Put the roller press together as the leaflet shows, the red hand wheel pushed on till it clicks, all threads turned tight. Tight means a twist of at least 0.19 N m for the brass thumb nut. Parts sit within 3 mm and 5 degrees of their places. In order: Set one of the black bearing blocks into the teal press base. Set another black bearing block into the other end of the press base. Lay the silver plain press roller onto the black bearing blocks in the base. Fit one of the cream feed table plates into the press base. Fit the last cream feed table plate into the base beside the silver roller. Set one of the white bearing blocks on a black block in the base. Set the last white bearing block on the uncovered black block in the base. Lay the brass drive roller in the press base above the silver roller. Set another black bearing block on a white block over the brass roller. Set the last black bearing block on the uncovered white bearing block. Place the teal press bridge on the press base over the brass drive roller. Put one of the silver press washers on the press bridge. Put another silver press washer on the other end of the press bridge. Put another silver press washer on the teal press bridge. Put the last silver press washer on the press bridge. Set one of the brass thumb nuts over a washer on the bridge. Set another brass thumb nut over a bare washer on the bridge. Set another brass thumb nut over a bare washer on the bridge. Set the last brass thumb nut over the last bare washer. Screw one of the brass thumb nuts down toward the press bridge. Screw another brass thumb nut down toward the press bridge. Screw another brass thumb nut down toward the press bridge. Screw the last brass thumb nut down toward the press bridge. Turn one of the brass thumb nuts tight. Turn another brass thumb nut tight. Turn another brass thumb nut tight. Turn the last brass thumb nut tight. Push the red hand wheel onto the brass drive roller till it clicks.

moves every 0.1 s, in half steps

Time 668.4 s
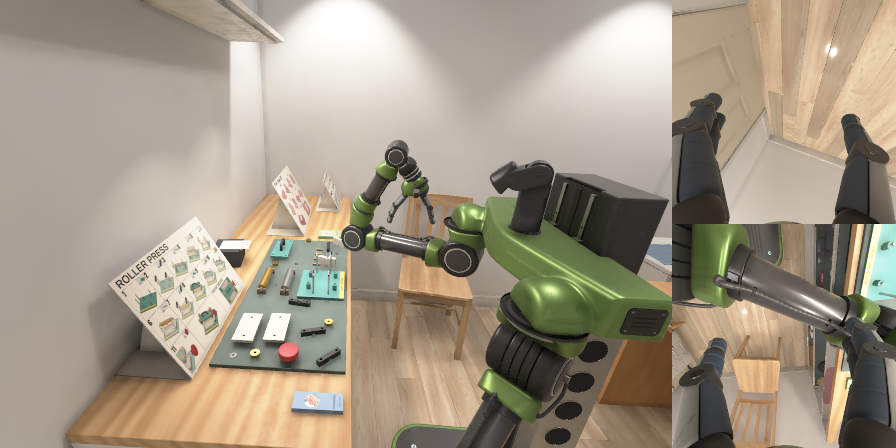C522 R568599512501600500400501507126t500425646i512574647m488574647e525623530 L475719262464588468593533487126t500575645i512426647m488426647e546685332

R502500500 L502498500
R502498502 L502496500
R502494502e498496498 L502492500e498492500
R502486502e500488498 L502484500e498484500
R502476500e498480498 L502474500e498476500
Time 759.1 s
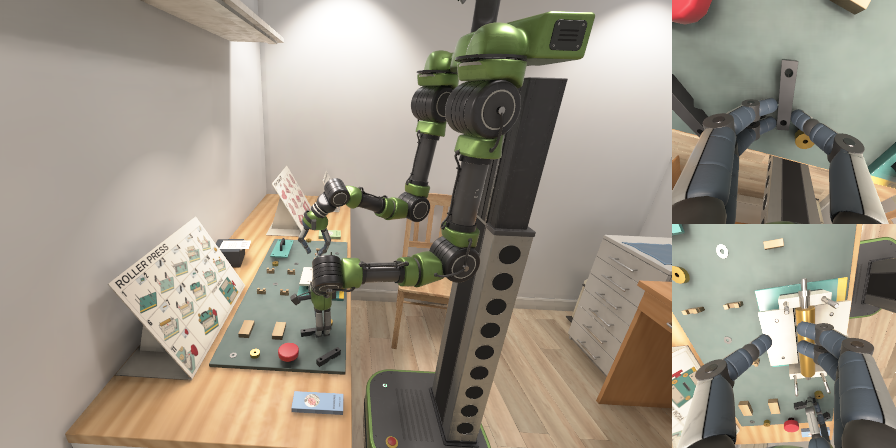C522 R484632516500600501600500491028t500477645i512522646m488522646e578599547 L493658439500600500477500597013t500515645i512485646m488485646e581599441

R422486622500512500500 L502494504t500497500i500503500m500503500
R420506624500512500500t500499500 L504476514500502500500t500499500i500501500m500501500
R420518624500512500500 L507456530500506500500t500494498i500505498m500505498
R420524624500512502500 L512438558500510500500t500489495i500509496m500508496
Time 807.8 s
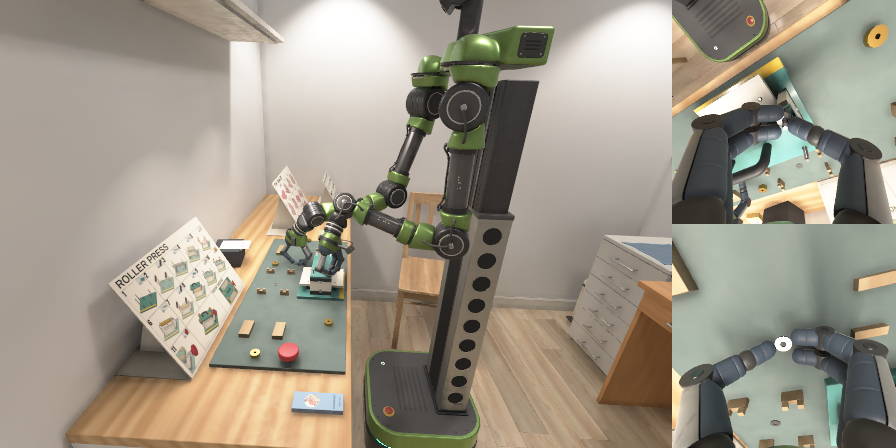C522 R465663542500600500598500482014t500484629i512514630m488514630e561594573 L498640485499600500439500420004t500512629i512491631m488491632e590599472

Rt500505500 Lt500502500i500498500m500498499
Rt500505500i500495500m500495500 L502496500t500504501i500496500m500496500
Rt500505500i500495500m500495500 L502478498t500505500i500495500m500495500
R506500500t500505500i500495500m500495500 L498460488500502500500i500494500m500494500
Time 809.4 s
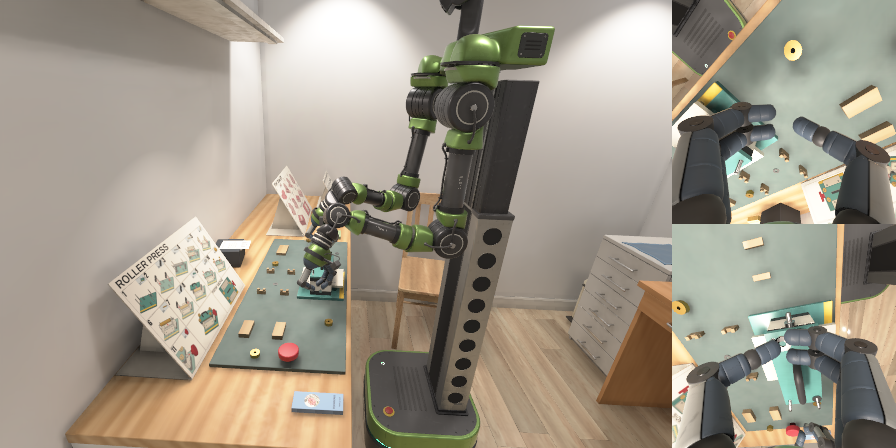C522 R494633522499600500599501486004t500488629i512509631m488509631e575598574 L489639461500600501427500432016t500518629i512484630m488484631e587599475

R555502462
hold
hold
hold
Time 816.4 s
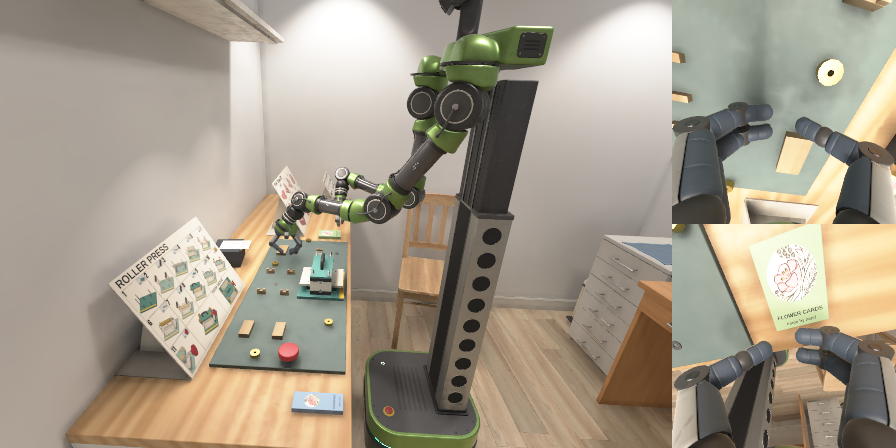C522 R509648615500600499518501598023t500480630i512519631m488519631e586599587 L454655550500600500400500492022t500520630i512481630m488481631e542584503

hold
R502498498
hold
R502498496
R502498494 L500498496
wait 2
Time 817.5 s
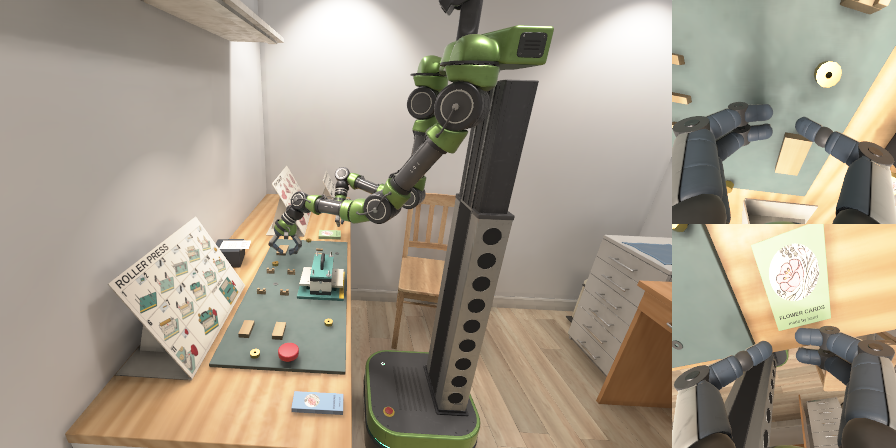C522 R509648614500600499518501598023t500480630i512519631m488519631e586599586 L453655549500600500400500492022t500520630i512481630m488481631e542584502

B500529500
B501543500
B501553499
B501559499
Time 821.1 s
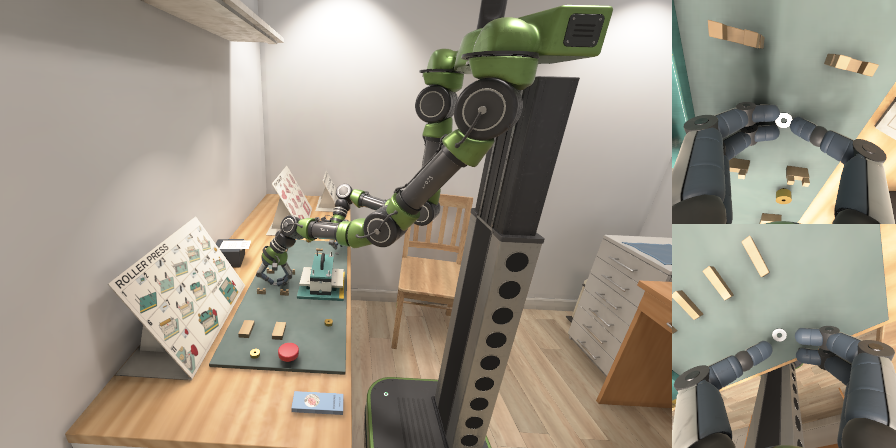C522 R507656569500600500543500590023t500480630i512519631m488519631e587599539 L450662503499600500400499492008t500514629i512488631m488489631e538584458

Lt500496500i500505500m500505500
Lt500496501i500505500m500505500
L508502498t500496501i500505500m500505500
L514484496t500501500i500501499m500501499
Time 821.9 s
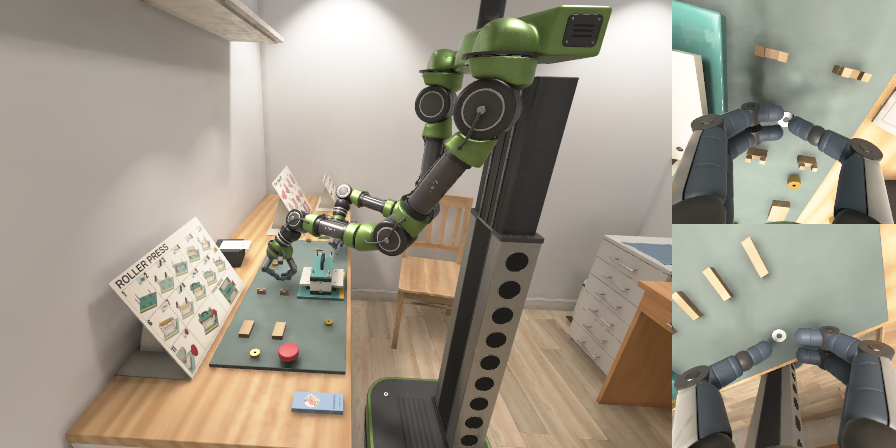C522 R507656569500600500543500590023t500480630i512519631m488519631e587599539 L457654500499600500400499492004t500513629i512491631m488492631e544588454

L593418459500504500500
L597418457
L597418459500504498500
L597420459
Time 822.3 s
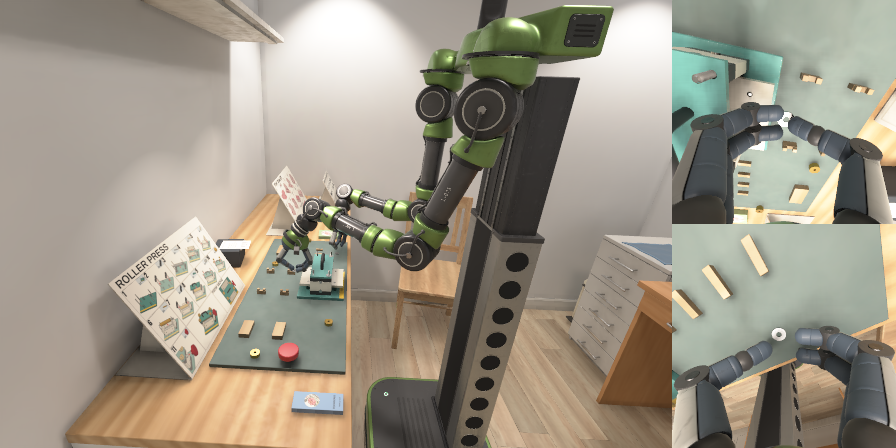C522 R507656569500600500543500590023t500480630i512519631m488519631e587599539 L471641494499600500400499494004t500513629i512491631m488492631e558595446

L595426459500504498500
L587446461
L575468468
L551486478
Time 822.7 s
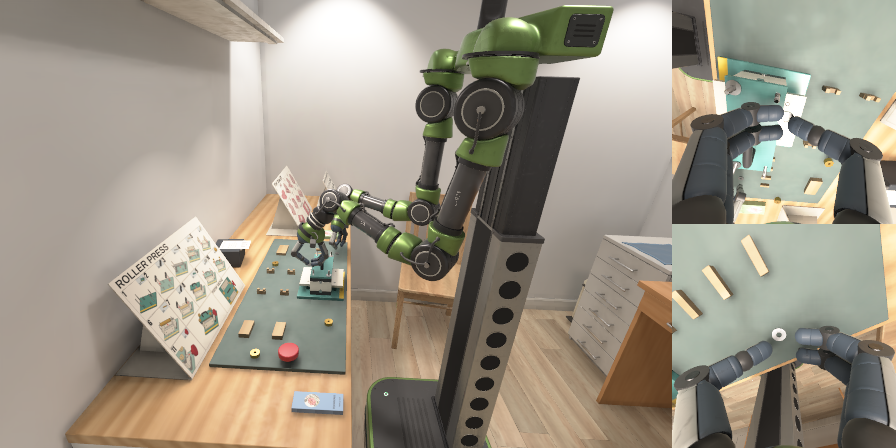C522 R507656569500600500543500590023t500480630i512519631m488519631e587599539 L484633488499600501400499495004t500513629i512491631m488492631e568598439

L528496487
hold
hold
hold
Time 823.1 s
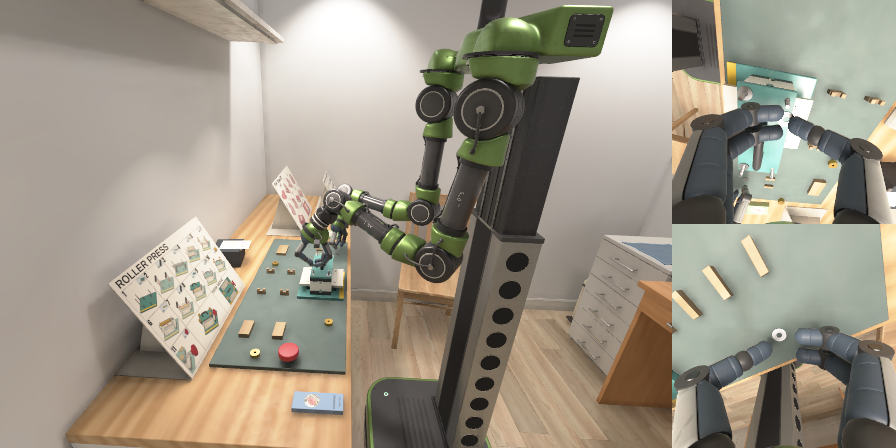C522 R507656569500600500543500590023t500480630i512519631m488519631e587599539 L486633487500600500400500496004t500513629i512491631m488492631e570598437

L504498498
hold
hold
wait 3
L500506490498500500500
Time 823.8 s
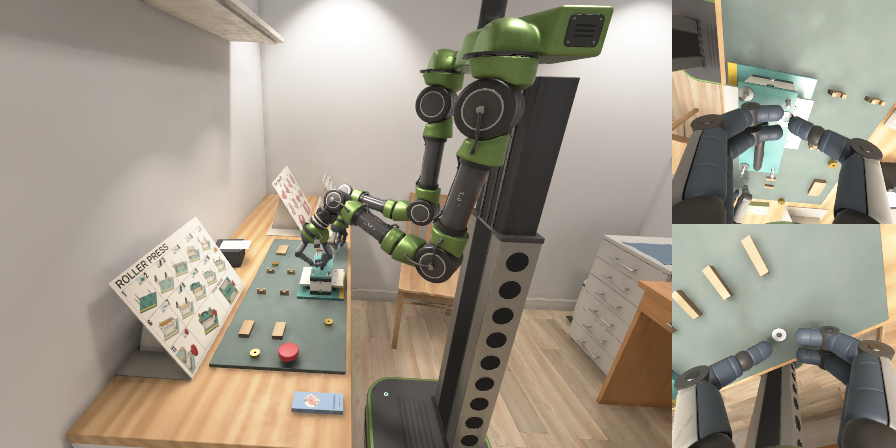C522 R507656569500600500543500590023t500480630i512519631m488519631e587599539 L486633487500600500400500496004t500513629i512491631m488492631e570598437

L500512484496502502500
L500514484
L502512490
L502510494
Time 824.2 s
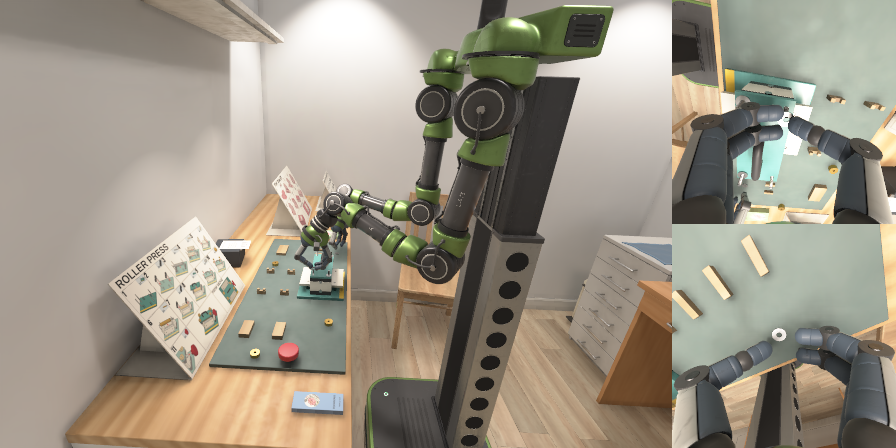C522 R507656569500600500543500590023t500480630i512519631m488519631e587599539 L486635485499600499400499496004t500513629i512491631m488492631e571598436

L502508498
L502510498
L502508500
L502506498
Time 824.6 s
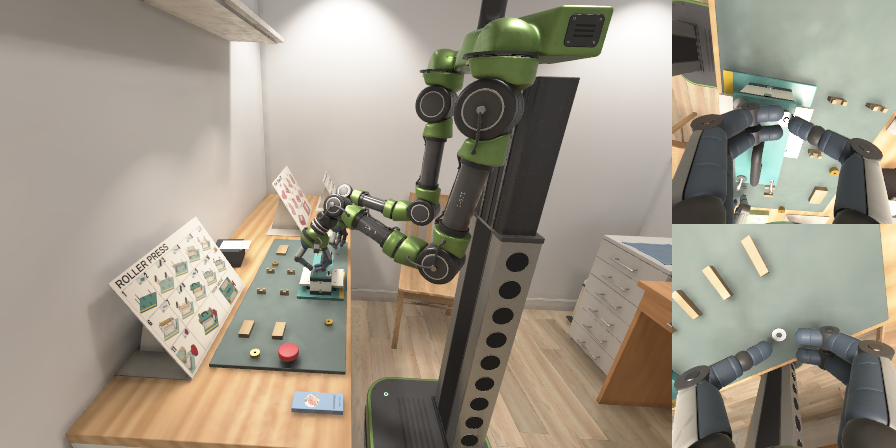C522 R507656569500600500543500590023t500480630i512519631m488519631e587599539 L486637485499600498400499496004t500513629i512491631m488492631e572598436

Lt500495497
hold
hold
R502514494 L502506500
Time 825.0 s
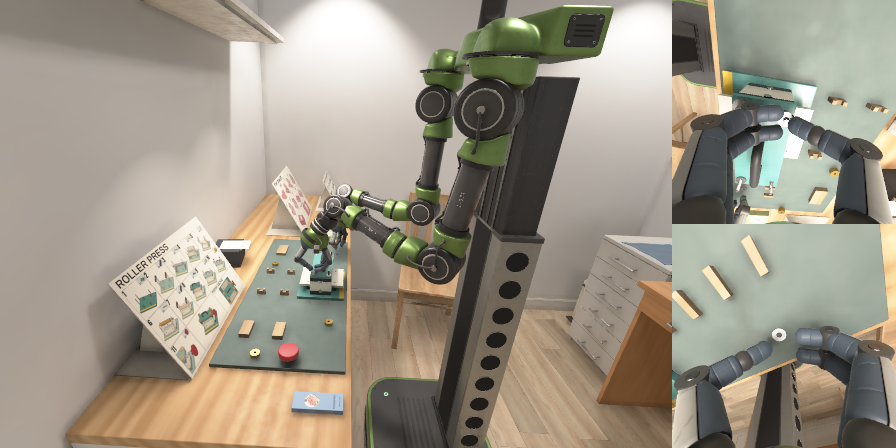C522 R507656569500600500543500590023t500480630i512519631m488519631e587599539 L486637485499600498400499496004t500512629i512491631m488492631e572598436

R502528490500500502500 L502514500
R502538490 L502518500
R502538494 L502518498t500497498i500502499m500502499
R502528496 Lt500499500i500501500m500501500
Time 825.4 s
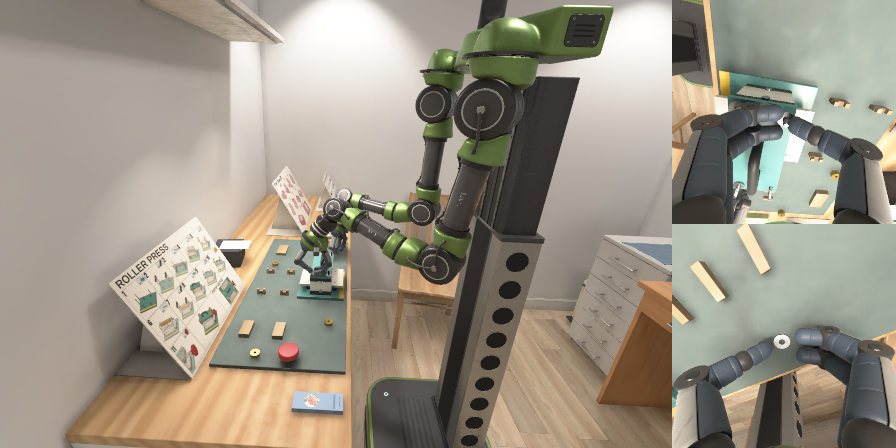C522 R507662568500600500543500590023t500480630i512519631m488519631e588599538 L486640485499600498400499496004t500512629i512491631m488492631e572598436

Rt500505500i500495500m500495500 Lt500501500i500499500m500499500
R502506498 Lt500502500i500498500m500498500
R504506500t500505500i500495500m500494500 L502496498t500504500i500496500m500496500
Rt500505500i500495500m500494500 L502480500t500505500i500495500m500495500
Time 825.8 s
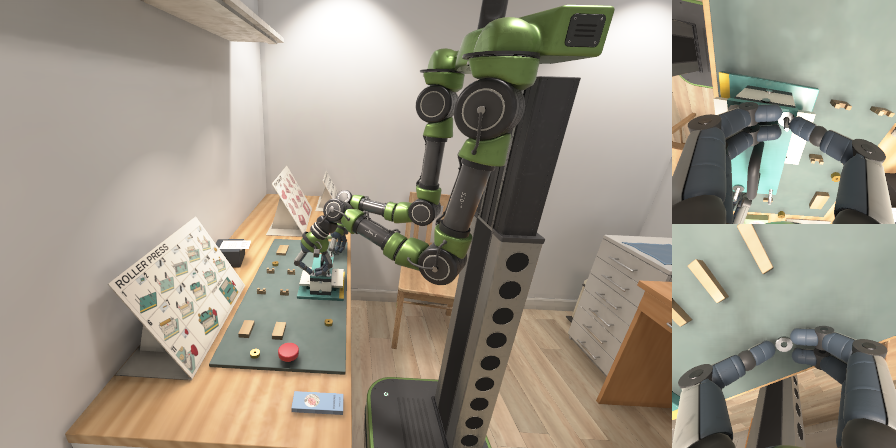C522 R507663568499600500543501590015t500483630i512515631m488515631e588599538 L486640485499600499400499496007t500515629i512489631m488491631e572598436

R504506502t500505500i500495500m500494500 L504464494i500495500m500494500
Rt500505500i500495500m500494500 L513466468500498500500t500511500i500488500m500487500
Rt500505500i500495499m500494499 L524486437t500509500i500489500m500487500
Rt500505500i500495499m500494499 L533516411500496500500
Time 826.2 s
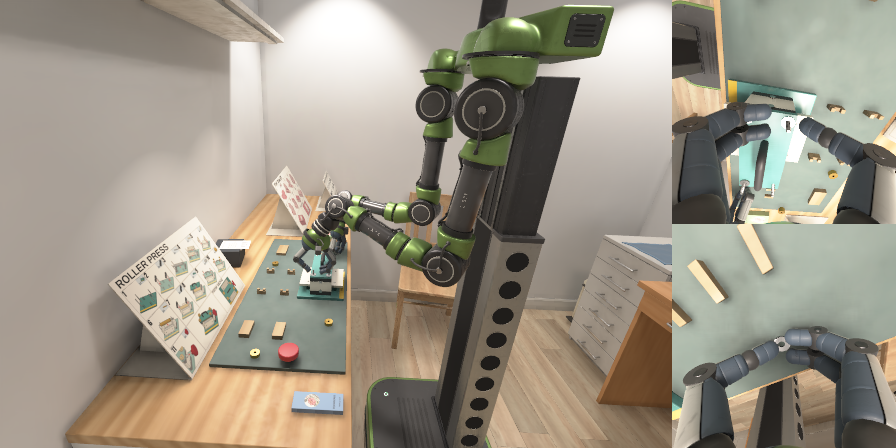C522 R507663568499600500543501590005t500486629i512509631m488508631e588599538 L488636479499600499400499496030t500525629i512478631m488478631e574599434

R504502500i500495500m500499500 L537542397
R500482488t500501499i500500499m500498498 L537558393502496500500
R493458472t500503497i500499498m500497497 L537566393
R480438441t500502497i500499498 L537568395502496500500
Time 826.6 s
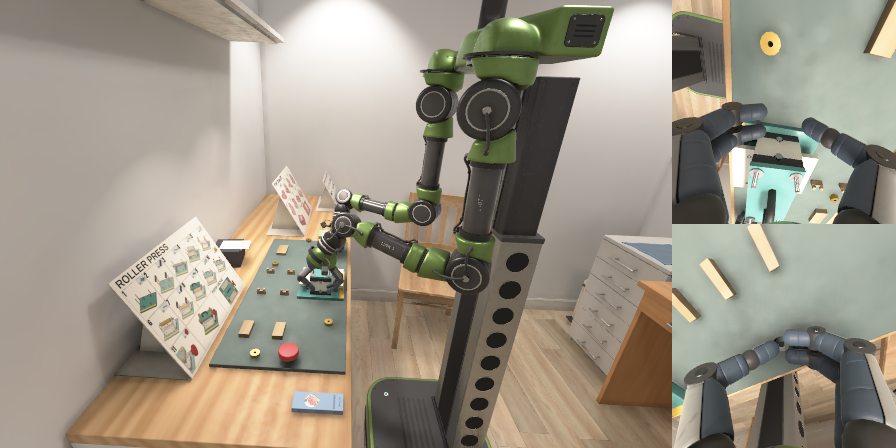C522 R506659566499600500543500590004t500487629i512508630m488508630e588599538 L493645463500600500400500494034t500526629i512475631m488475631e586599426

R469428411500502500500t500502499i500499500m500498499 L537568399
R463428387 L534556415500496500500
R458428377500504500500 L526542435
R456428373t500503499i500498499 L517526461
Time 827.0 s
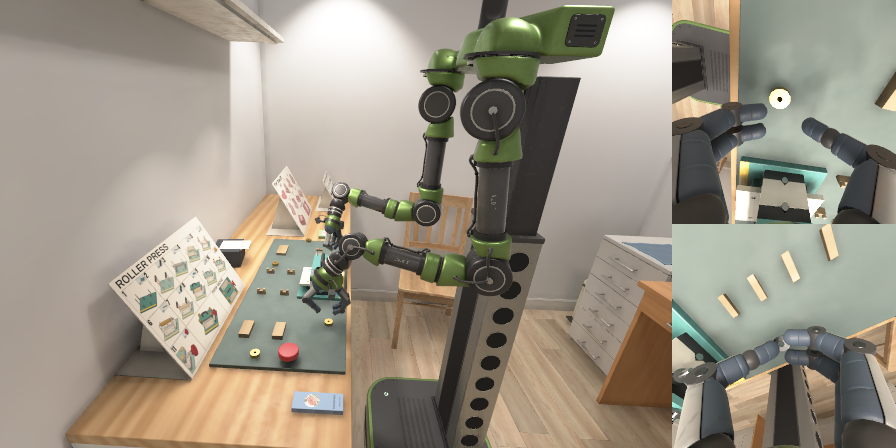C522 R500649549500600501544499590004t500487629i512508631m488507630e590599538 L497654450500600500400500492034t500526629i512475631m488475631e596598424

R454428373498504502500m500498499
R456428373t500503498
R456430375i500497498
R463440385498502500500
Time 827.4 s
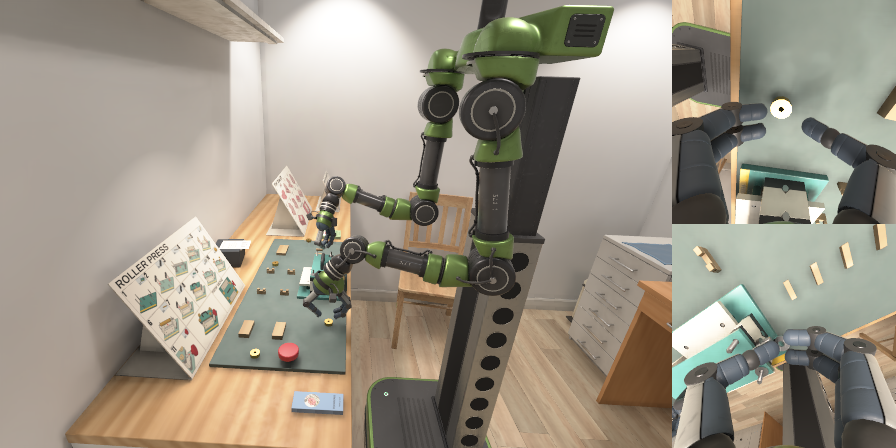C522 R493638530499600501545499589004t500487629i512508631m488507631e586599539 L498655449500600500400500492034t500526629i512475631m488475631e598597424

R467454403498502500500
R480472435498502500500
R489486464t500502499i500498499m500499500
hold
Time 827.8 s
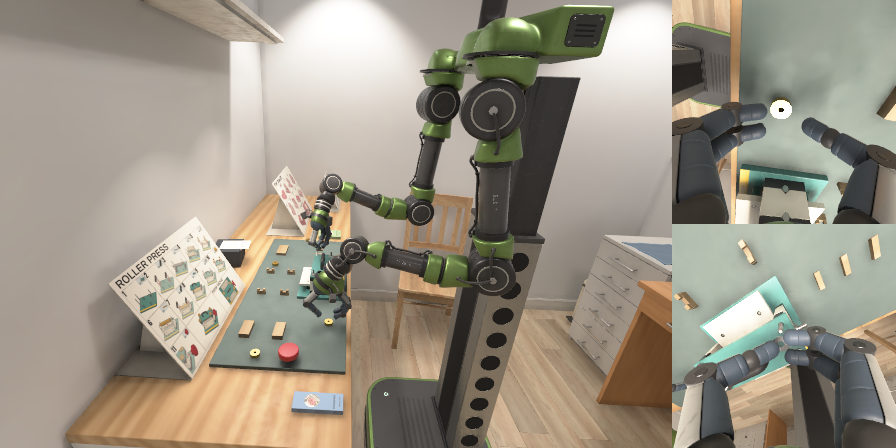C522 R489633520500600501546499589004t500487629i512508630m488507631e581599539 L498655449500600500400500492034t500526629i512475631m488475631e598597424

hold
hold
hold
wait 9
R496506506498500502500
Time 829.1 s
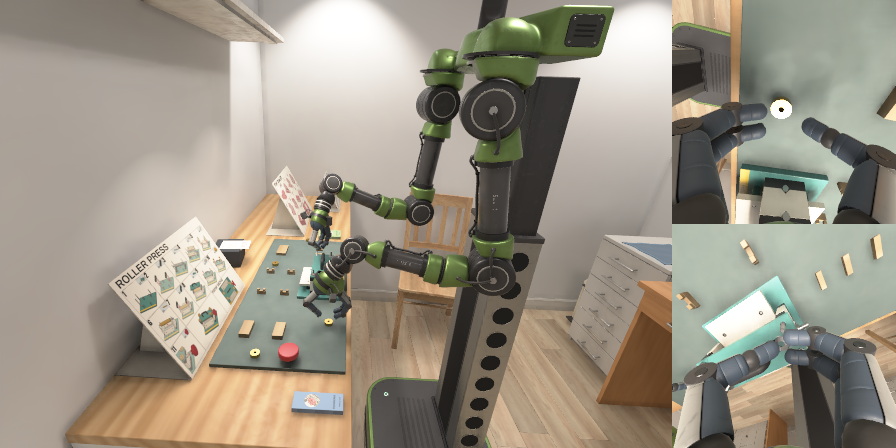C522 R489633519500600500546500589004t500487629i512508630m488507631e581599539 L498655449500600500400500492034t500526629i512475631m488475631e598597424

R492514512
R492516512
R496514506
R498510502
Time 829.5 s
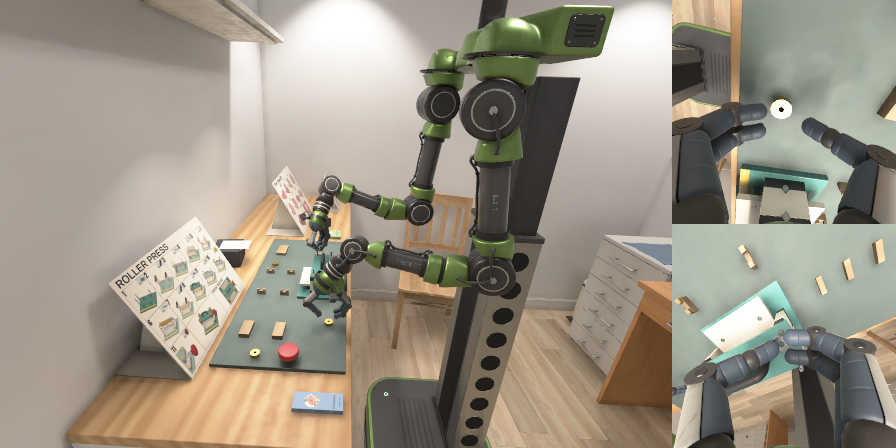C522 R488636521499600499546501589004t500487629i512508630m488507631e581599539 L498655449500600500400500492034t500526629i512475631m488475631e598597424

R500508500
R502510500
R502510500
hold
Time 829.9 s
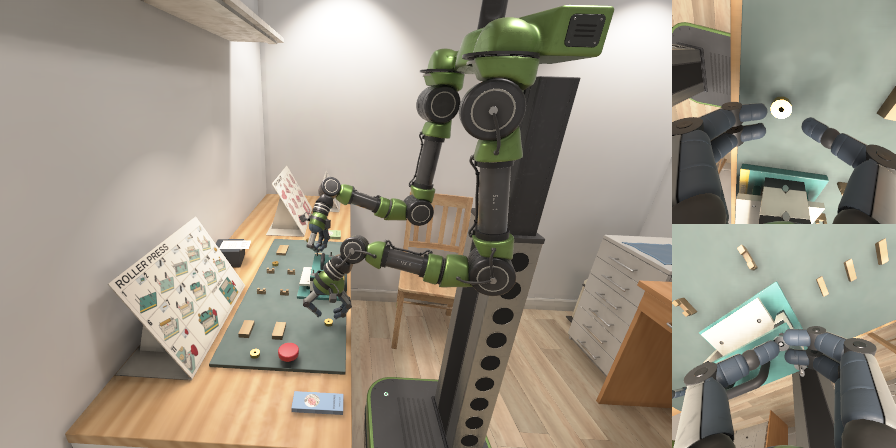C522 R488637521499600499546501589004t500487629i512508630m488507631e581599539 L498655449500600500400500492034t500526629i512475631m488475631e598597424

hold
hold
hold
R502506500t500504498i500497498 L502512496
R502512500m500498500 L504524494
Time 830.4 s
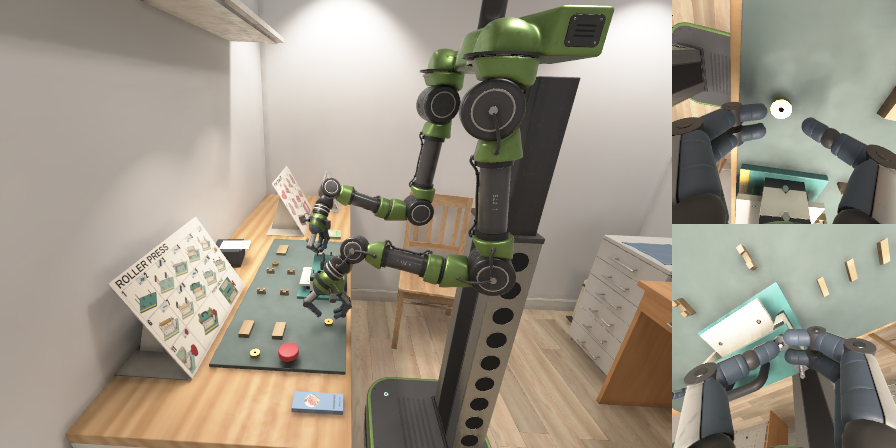C522 R488638521499600499546501589004t500487629i512508630m488507631e581599539 L498655449500600500400500492034t500526629i512475631m488475631e598597424

R502518500 L504534494
R502518500t500503498 L504532496502500500500
Rt500501499i500499499m500500499 L504524498
Rt500499500i500501500m500501499 Lt500496500i500505499m500505499
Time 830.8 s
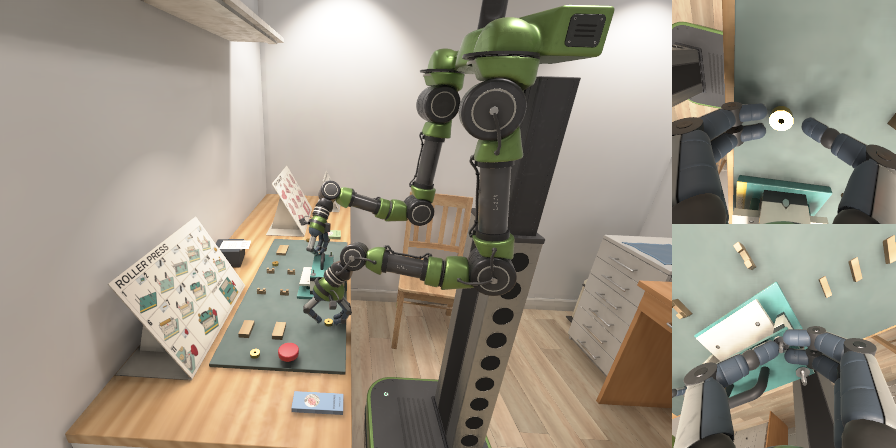C522 R487640521499600499546501589004t500487629i512508630m488507631e581599539 L498660448500600500400500492034t500526629i512475631m488475631e598597424

Rt500498500i500503500m500503499 L502506502500500500500t500495500i500506499
R502496502t500496500i500504500m500504500 L502502502t500495500m500505500
R502478502t500495500i500505500m500505500 Lt500495500i500505500m500505500
R500460510 Lt500495500i500505500m500505500
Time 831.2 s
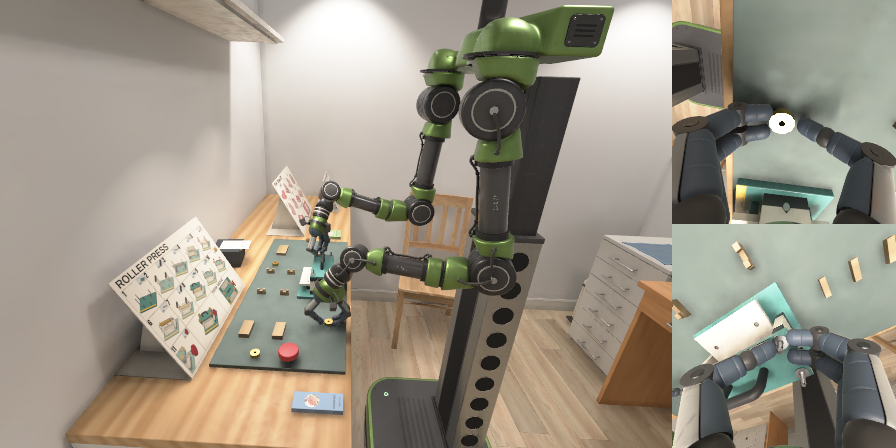C522 R488640521499600499546501589011t500483629i512511630m488511631e581599539 L498661448500600500400500492024t500521629i512481630m488480631e598597424

R495460540t500489500i500513500m500514500 Lt500495500i500505500m500505500
R488474574t500492500i500512500m500513500 L502496500t500495500i500505500m500505500
R481500605 L500478506500498500500t500499499i500501499m500501499
R478518623 L501456518500496500500t500497497i500502498m500502498
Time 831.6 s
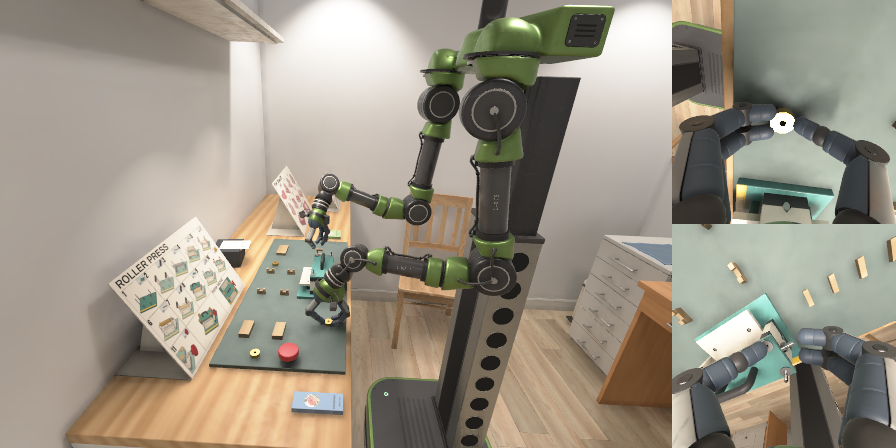C522 R486636530498600499546501589032t500474629i512523630m488523631e579599540 L499660448500600500400500492018t500518630i512484631m488483631e598597424

R478532631500498498500 L499436542500490500500t500495496i500503497m500503497
R478536633 L498422566500486500500
R478538633502498500500 L499416586500480500500i500504499m500504499
R478538633502498500500 L499416596500478500500
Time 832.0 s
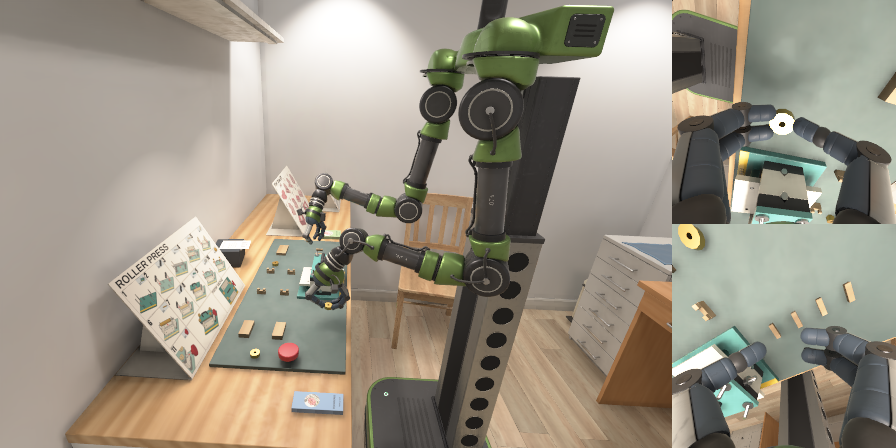C522 R482641550499600499545502589034t500474629i512524630m488525631e572598543 L498650456500600500401500485017t500517628i512484630m488483630e594598423

R478538633 L499416600500478500500
R478538633502498500500 L499416602500476498500i500504498m500504498
R478538633502498500500 L497420604500476498500
R478538633502498500500 L497428606500476498500
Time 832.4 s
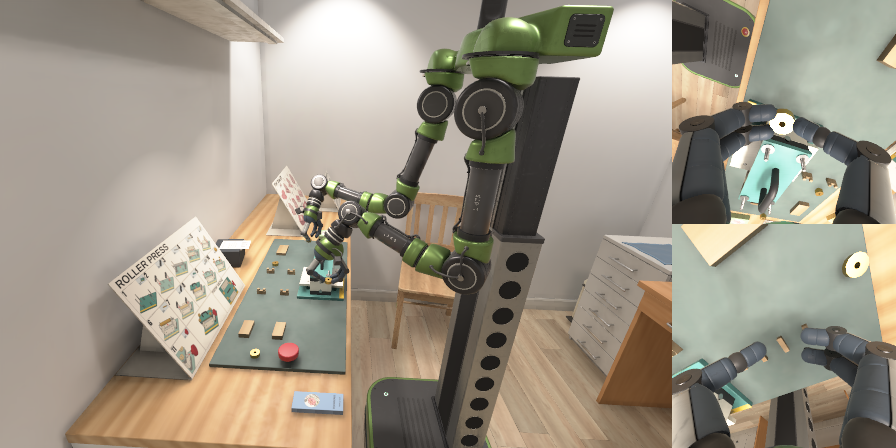C522 R478647571499600499544501590034t500474629i512524630m488525631e564596550 L497637472500600500404500473017t500517628i512484631m488483630e583599427

R478538631502498500500 L499454596500478500500
R480536625502498500500 L500478582500482500500
R483528603502498500500 L502496554
R488520576 L501500528502494500500
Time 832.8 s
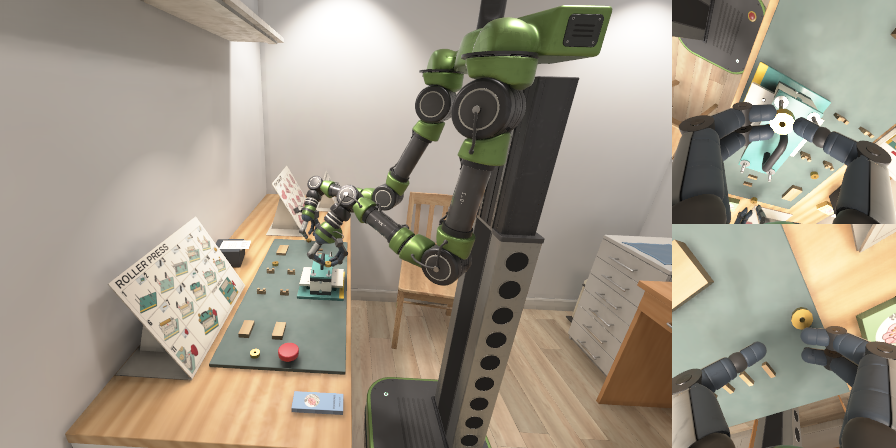C522 R474654591500600499543501590034t500474629i512524630m488525631e555591560 L497632486500600499407500463017t500517628i512484631m488483630e574599435

R495510546
hold
hold
hold
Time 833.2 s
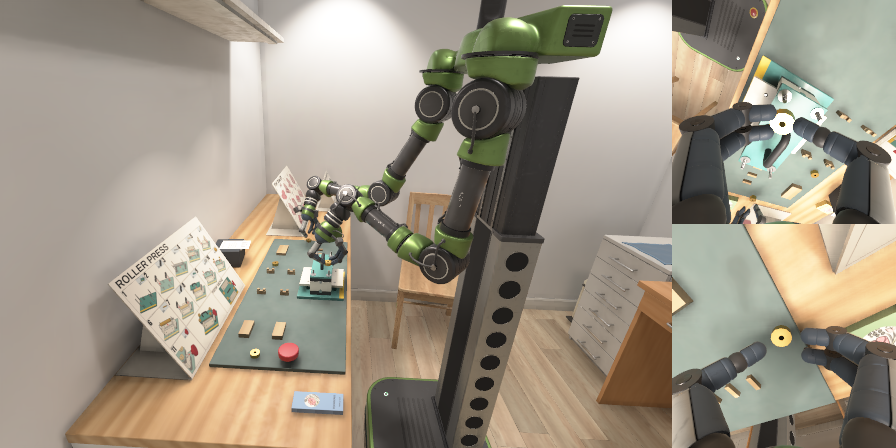C522 R474655596500600499543501590034t500474629i512524630m488525631e552589563 L497632487500600500407500462017t500517628i512484631m488483630e574599436

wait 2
R500498498
hold
Lt500496499i500504497m500504498
hold
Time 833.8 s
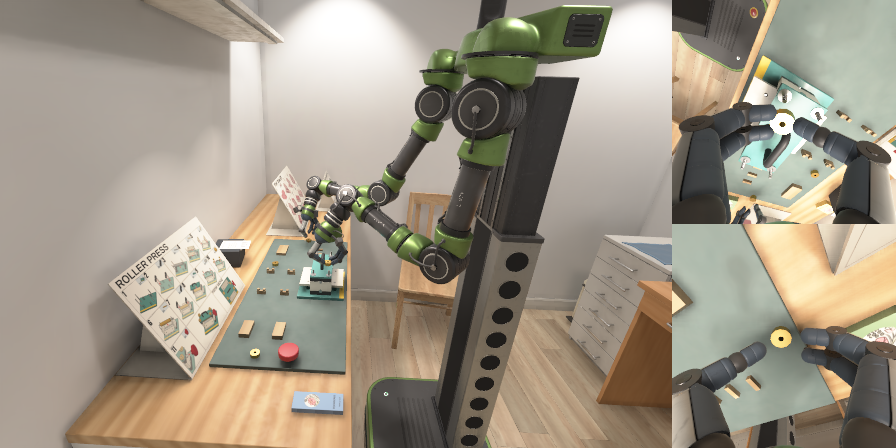C522 R474655597500600500543500590034t500474629i512524630m488525631e552589564 L497632487500600500407500462017t500517628i512484630m488483630e574599436

hold
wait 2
R502496496 L504500498
hold
hold
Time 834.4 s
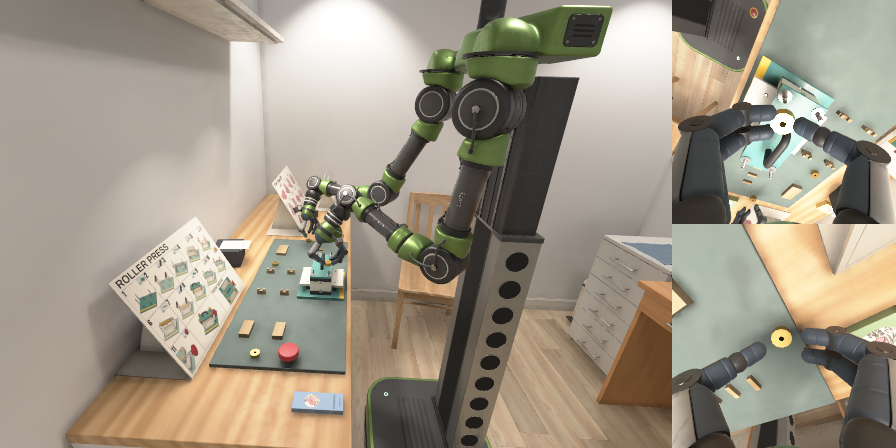C522 R473655596500600500543500590034t500474629i512524630m488525631e552589563 L497632487500600500407500462017t500518629i512484630m488483630e574599436

hold
hold
L504502490
L506506484502498498500
L507508480
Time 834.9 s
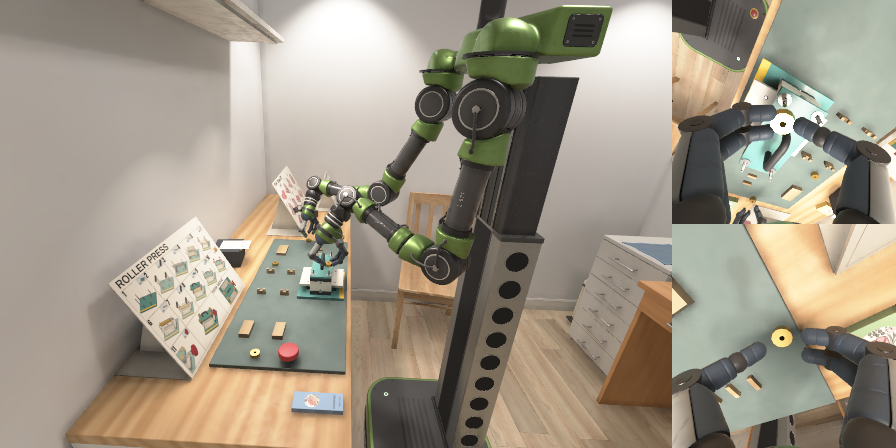C522 R473655596500600500543500590034t500474629i512524630m488525631e552589563 L497633486500600501408501462017t500518629i512484630m488483630e574599435

L507508480
L506508484502500500500
L504508490
L504508494
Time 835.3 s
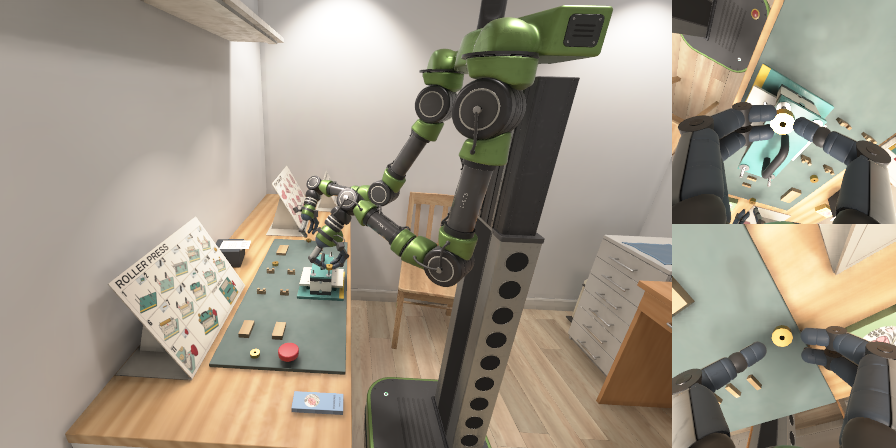C522 R474655596500600500543500590034t500474629i512524630m488525631e552589563 L498634484501600502408501462017t500518629i512484630m488483630e576599434

L504510498
L502510498
L502510498
hold
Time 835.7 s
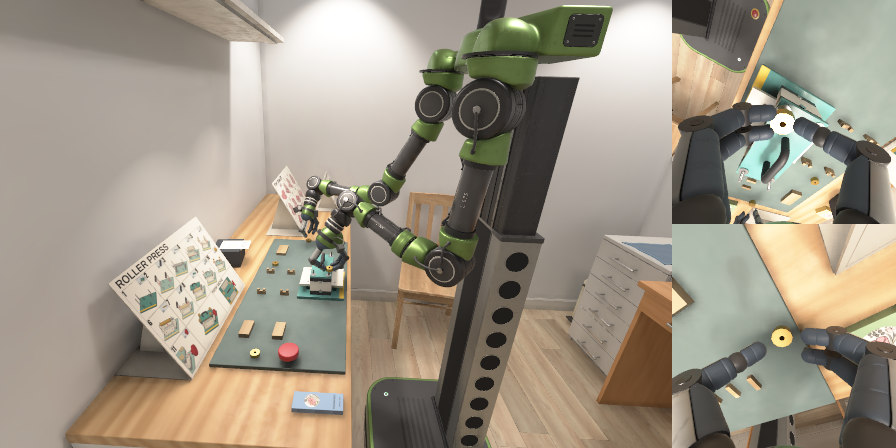C522 R473655596500600500543500590034t500474629i512524630m488525631e552589563 L498636484501600502408501462017t500518629i512484630m488483630e576599433

hold
hold
hold
R502512494502500500500 L502508498
R502524488 L502516498t500497499i500503498
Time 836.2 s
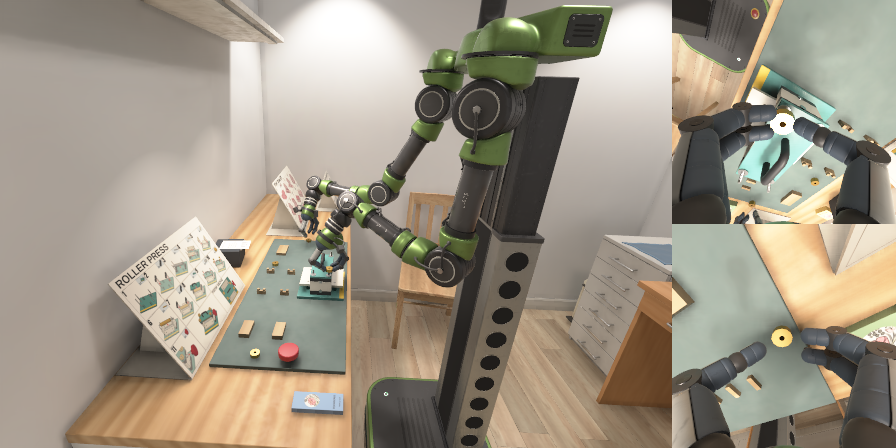C522 R473655596500600500543500590034t500474629i512524630m488525631e552589563 L498636484501600502408501462017t500518629i512484630m488483630e576599433

R504534488 Lt500499500i500501500m500501500
R504532490 Lt500501500i500499500m500499500
R502524496 Lt500502500i500498500m500498500
Rt500504501i500496501m500496500 L502496496500498500500t500500499i500499500m500500499
